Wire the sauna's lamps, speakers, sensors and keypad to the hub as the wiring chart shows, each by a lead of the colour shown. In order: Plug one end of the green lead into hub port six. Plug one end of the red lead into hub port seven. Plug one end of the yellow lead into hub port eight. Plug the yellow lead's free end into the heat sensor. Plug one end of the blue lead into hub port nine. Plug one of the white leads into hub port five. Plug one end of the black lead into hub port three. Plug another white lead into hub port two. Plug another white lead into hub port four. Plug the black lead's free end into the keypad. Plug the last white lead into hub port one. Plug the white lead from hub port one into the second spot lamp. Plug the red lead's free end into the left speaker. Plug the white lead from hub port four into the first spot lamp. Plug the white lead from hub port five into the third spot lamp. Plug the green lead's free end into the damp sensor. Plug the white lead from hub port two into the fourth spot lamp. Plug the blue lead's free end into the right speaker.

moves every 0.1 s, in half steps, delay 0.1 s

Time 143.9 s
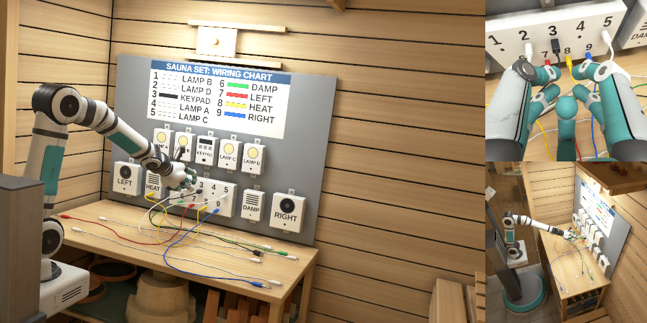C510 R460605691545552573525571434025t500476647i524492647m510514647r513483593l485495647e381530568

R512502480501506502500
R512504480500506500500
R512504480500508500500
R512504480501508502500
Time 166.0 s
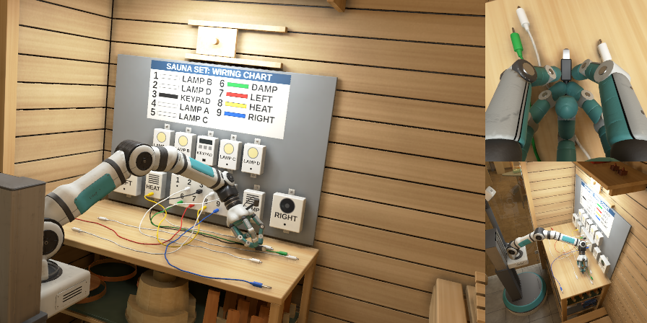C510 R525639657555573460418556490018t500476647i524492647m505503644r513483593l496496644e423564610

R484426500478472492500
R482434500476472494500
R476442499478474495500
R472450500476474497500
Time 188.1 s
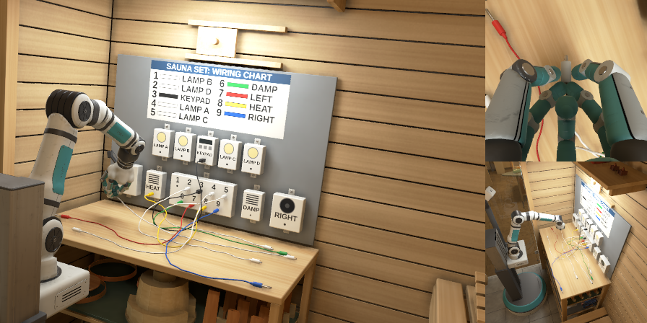C510 R390622703472588539593535488018t500476647i524492647m505504645r513483593l495497645e382533584

R524476501505536496500
R527478501503536497500
R528480500504536499500
R531480500507536499500
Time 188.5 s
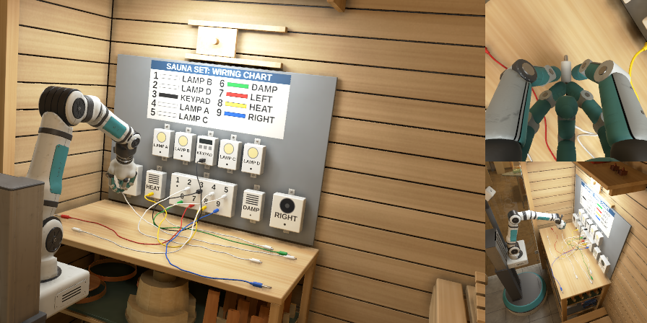C510 R396617704486587547587533463018t500476647i524492647m505504645r513483593l495497645e380532579

R534482500508536501500
R536484499510534502500
R538484499510534502500
R541486499511536504500
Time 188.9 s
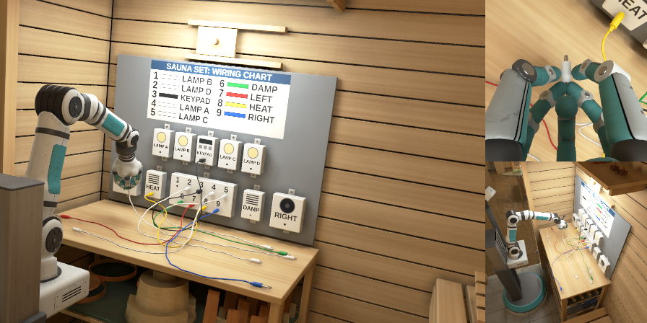C510 R404613704499584554574537444018t500476647i524492647m505504645r513483593l495497645e379531576

R545490501511536504500
R550490500511534504500
R557490499512534505500
R567494501514534507500
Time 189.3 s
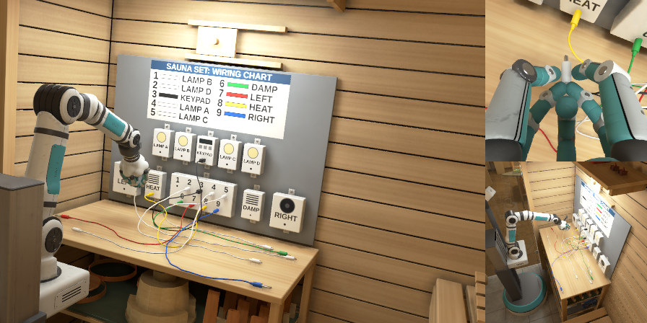C510 R414611705511580560555545430018t500476647i524492647m505504645r513483593l495497645e380531575

R575498505512532505500
R586504519511528504500
R588508533508524504500
R568512540504514502500
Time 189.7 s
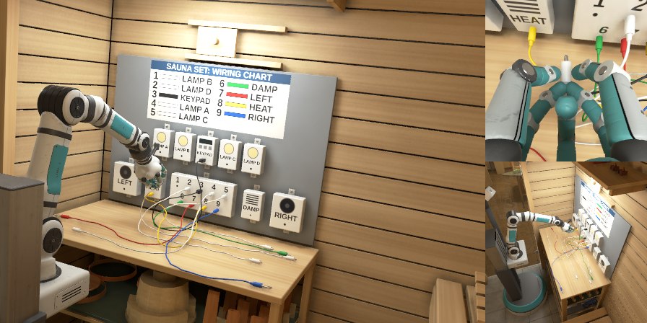C510 R432612709522575562536553423018t500476647i524492647m505504645r513483593l495497645e384533581

R541512539502506499500
R518506524
hold
hold
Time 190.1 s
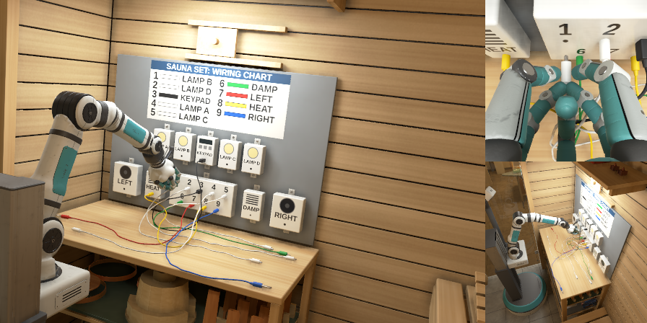C510 R440614716524575562532554422018t500476647i524492647m505504645r513483593l495497645e387535588

hold
hold
R505500512
R510500521
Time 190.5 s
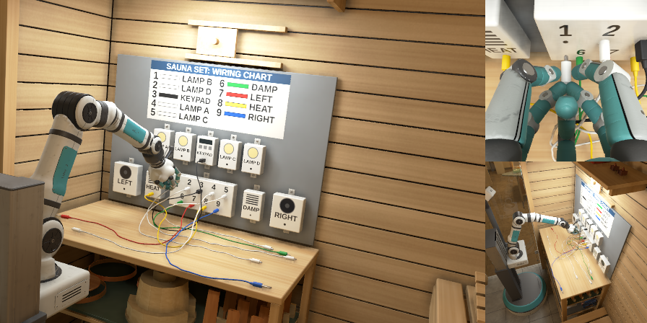C510 R440614716525574562532554422018t500476647i524492647m505504645r513483593l495497645e387535589

R508500519
R506496510
R504496505
R504496505
